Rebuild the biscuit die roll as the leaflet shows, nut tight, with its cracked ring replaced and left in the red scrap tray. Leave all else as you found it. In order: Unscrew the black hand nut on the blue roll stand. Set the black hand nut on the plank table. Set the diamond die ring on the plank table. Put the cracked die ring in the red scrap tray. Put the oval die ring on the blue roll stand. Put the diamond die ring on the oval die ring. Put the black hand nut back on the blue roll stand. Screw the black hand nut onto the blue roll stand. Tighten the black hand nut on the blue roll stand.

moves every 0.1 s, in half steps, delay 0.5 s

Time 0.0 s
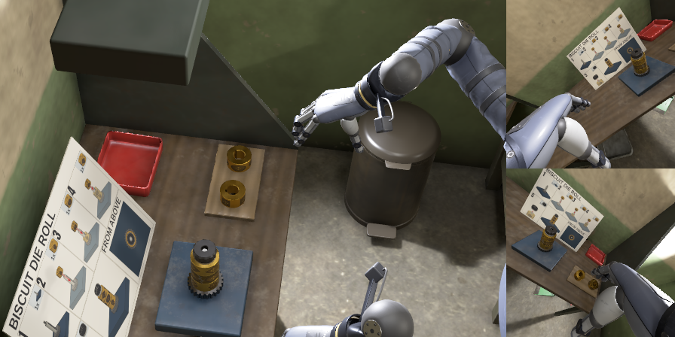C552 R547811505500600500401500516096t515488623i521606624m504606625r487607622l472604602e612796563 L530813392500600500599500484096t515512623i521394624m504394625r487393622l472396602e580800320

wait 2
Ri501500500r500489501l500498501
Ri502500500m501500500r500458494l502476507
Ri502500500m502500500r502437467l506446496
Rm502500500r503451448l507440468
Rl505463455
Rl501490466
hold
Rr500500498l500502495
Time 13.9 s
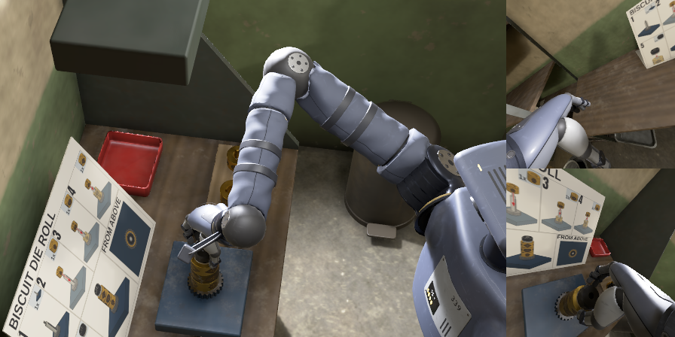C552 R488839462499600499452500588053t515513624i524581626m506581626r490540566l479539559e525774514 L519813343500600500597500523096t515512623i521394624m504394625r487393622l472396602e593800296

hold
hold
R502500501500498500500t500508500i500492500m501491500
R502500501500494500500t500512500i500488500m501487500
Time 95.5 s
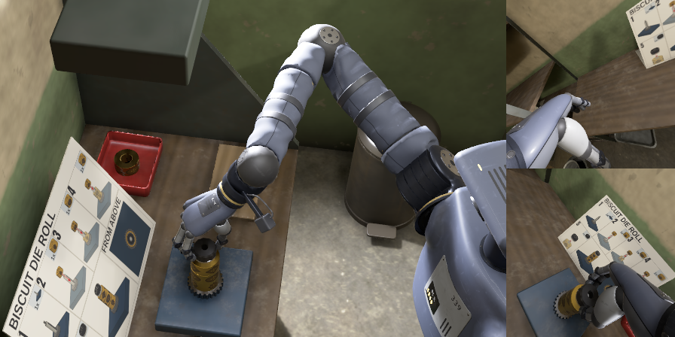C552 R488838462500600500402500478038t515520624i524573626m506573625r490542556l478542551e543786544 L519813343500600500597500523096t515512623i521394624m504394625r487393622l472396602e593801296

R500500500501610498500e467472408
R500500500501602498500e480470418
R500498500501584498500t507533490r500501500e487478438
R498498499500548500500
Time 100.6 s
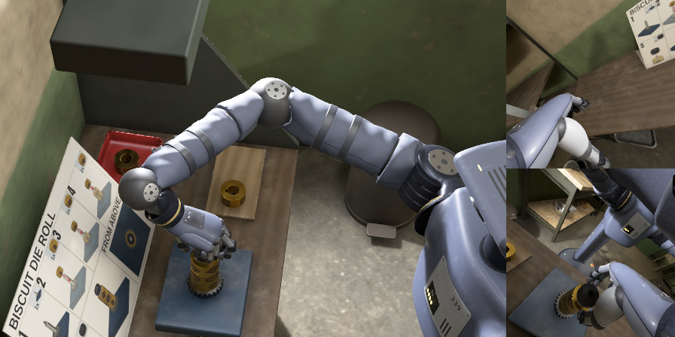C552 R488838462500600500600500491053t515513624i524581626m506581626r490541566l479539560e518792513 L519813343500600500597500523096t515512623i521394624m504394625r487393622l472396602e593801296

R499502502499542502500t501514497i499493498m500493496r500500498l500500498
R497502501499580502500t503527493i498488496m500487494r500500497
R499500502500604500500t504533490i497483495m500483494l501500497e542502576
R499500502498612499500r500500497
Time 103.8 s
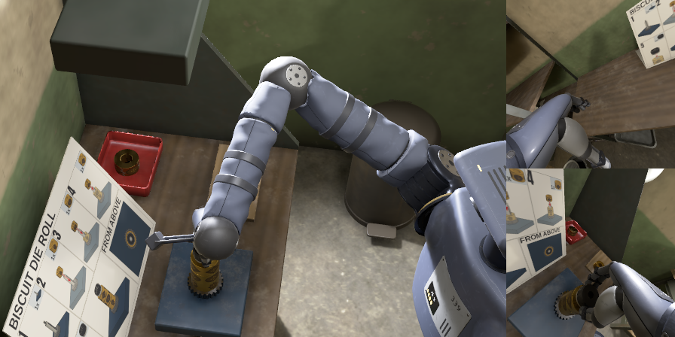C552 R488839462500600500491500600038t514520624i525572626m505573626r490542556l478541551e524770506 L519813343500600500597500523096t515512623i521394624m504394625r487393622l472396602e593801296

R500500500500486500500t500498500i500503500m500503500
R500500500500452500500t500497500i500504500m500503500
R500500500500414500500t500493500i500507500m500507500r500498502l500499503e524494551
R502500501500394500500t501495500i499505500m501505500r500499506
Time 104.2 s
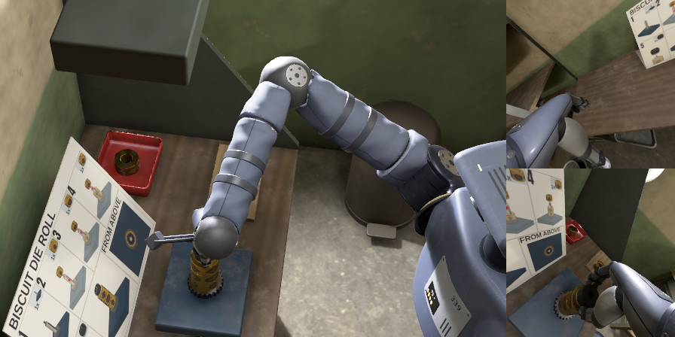C552 R488838462500600500490500600039t515519624i524573626m505573626r490543556l478542551e524770505 L519813343500600500597500523096t515512623i521394624m504394625r487393622l472396602e593801296

R504500502500388500500t501498500r500499505l501498504e540510586
R502500501500388500500t501501500m501500499l501499505
R500500500500388500500r500501504l500500503
R500500500500390500500r500500504l500500503e556550600
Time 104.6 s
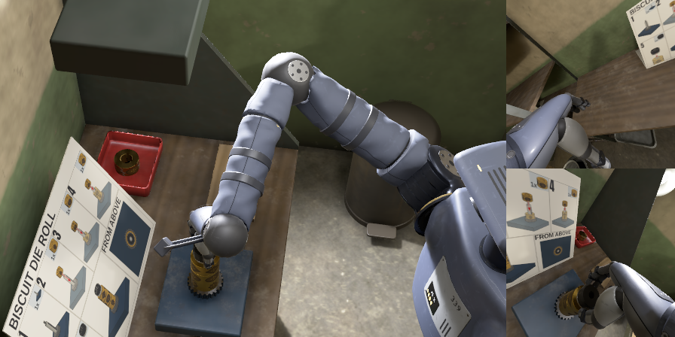C552 R488839462500600500466500594047t514515624i525577626m505577626r490542556l478541551e525770508 L519813343500600500597500523096t515512623i521394624m504394625r487393622l472396602e593801296

R501500503498392499500r500500503
R502500501498400499500r500500502
R499500502497408501500l500500501e538544549
R498500499498414499500
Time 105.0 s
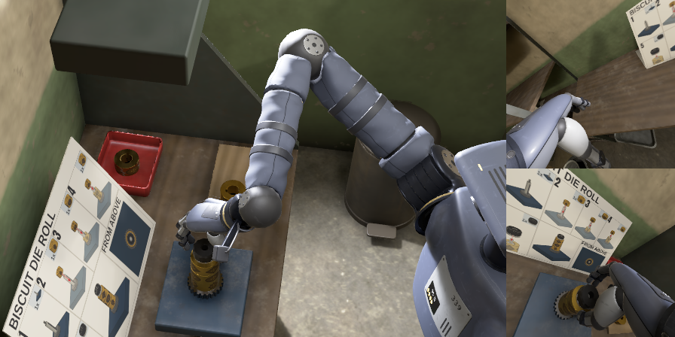C552 R488839462500600500408500539054t515512624i524581626m506581625r490540562l479539557e532772525 L519813343500600500597500523096t515512623i521394624m504394625r487393622l472396602e593800296

R498500499498416499500
R500500500498416499500
R499500502498416499500
R497500501498414499500
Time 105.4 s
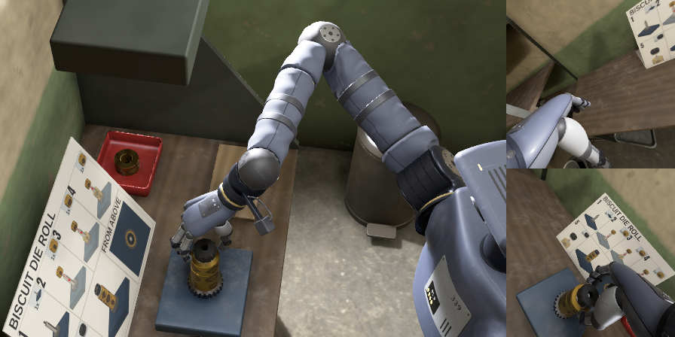C552 R488838462500600501407500464053t515512624i524581626m506581625r490540566l478539559e543783543 L519813343500600500597500523096t515512623i521394624m504394625r487393622l472396602e593801296

R500500500500410500500
R500500500500402500500
R500500500500394500500e439500444
R498500499500388500500
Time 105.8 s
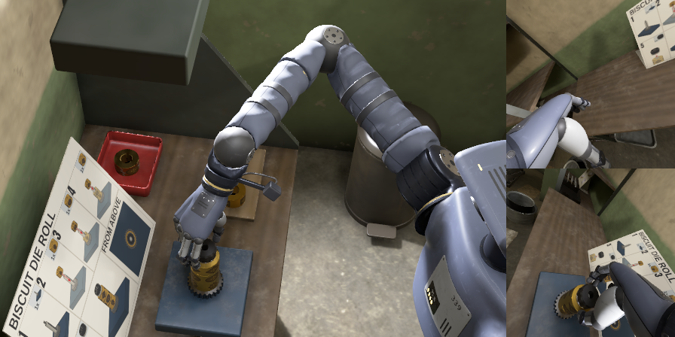C552 R488838462500600501445500416053t515512624i524581626m506581625r490541566l478539559e546789548 L519813343500600500597500523096t515512623i521394624m504394625r487393622l472396602e593800296

R499500497500386500500
R501502498501386498500e438498415
R500500500503388499500
R500500500502396501500
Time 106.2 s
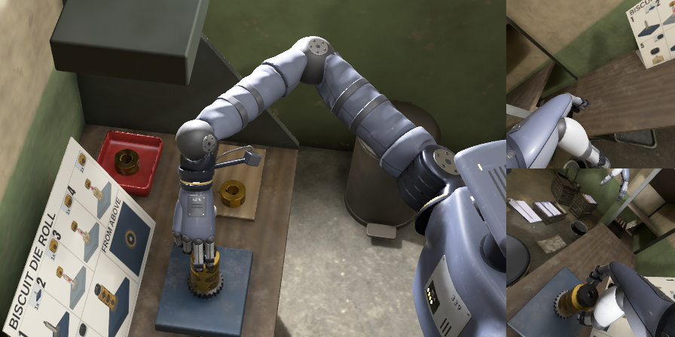C552 R488838462500600500511500401053t515512624i524581626m506581625r490541566l478539559e539793543 L519813343500600500597500523096t515512623i521394624m504394625r487393622l472396602e593800296

R500500500502408501500e466494431
R499500502504442502500
R499500502504478502500
hold
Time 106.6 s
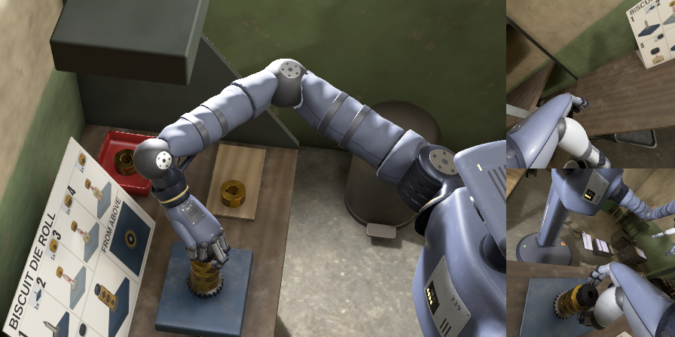C552 R488839462500600499581500441053t515512624i524581626m506581625r490541566l478539559e525793527 L519813343500600500597500523096t515512623i521394624m504394625r487393622l472396602e593801296

hold
Rt500503500i500497500m500497500
R502498501500504500500t500512500i500488500m500489500
R502498501500512500500t500512500i500488500m500488500
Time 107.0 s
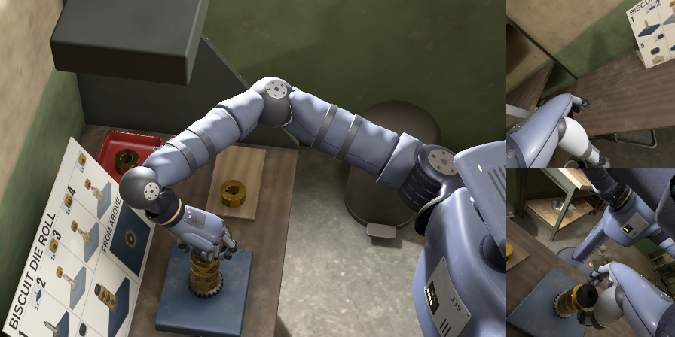C552 R488838462500600499600500491053t515512624i524581626m506581625r490541566l478539559e518792514 L519813343500600500597500523096t515512623i521394624m504394625r487393622l472396602e593801296

R499500502500524500500t500511500m500489500
R499502502500556500500t501506499i499496499m500498499
R497502501500590500500t503518495i498490497m499492496r500500497l501500498e534500564
R499502502500610500500t504530490i498484495m499487494
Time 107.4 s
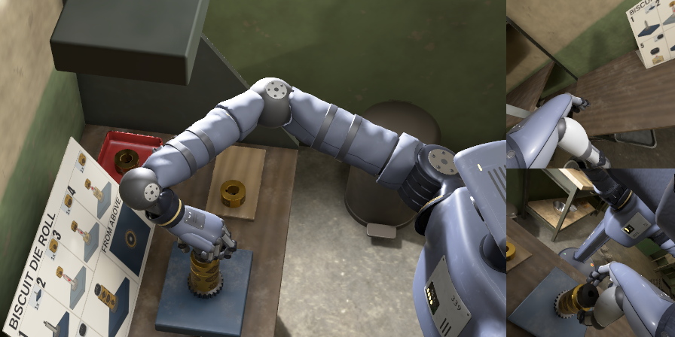C552 R488839462500600500600500491050t515514624i524579626m506579625r490541566l478539559e518792514 L519813343500600500597500523096t515512623i521394624m504394625r487393622l472396602e593801296

R499500502500614500500t504532490i498483496m499485495r500500497l501500497e556500584
R499500502499614502500t504532490i498481495m500484495r500500497
R499500502499612502500l500500498e571498580
R499500502497610501500r500500497l500500498
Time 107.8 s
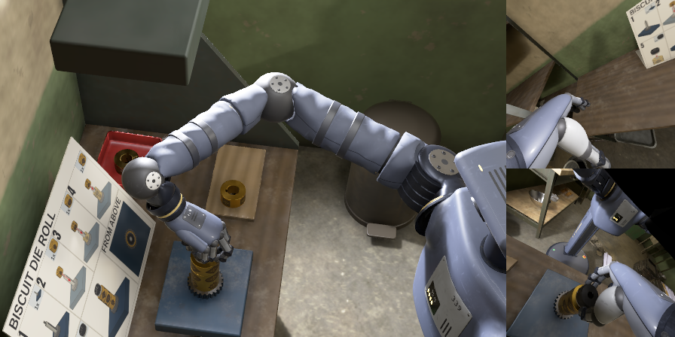C552 R488838462500600500596500471040t514518625i524574626m507574626r490541566l478539559e520793518 L519813343500600500597500523096t515512623i521394624m504394625r487393622l472396602e593801296

R499500502497608501500l500501498e561490552
R500500500499600502500r500500497l500501498
R500500500499590502500e537484524
R500500500499584502500r499501498l500501498
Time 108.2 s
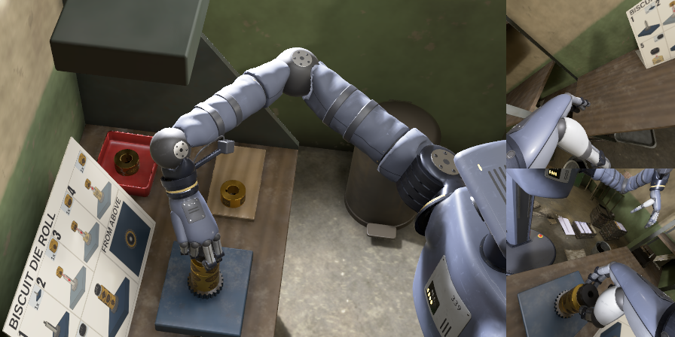C552 R488839462500600501535501406038t515520624i525573625m506574625r490540562l479539556e531793535 L519813343500600500597500523096t515512623i521394624m504394625r487393622l472396602e593801296

R500500500500584500500
R500500500498584499500
R500500500500586500500r500501499l500501499e480500485
R498500499500592500500e460510472
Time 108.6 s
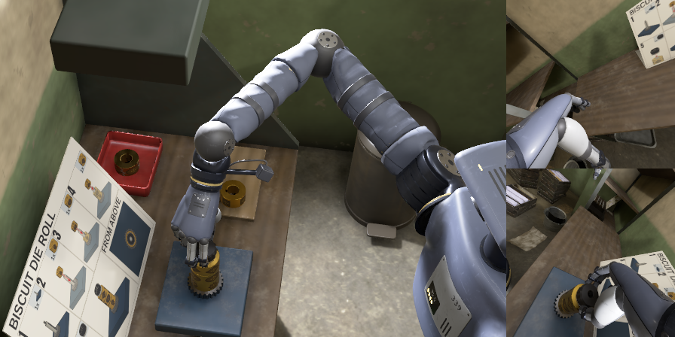C552 R488839462500600501462501408038t515520624i525573625m506573625r491540559l479540553e543791546 L519813343500600500597500523096t515512623i521394624m504394625r487393622l472396602e593801296

R498500499500600500500
R498500499499606502500r500501499
R498500499502610501500
R498500499500612500500e442450402
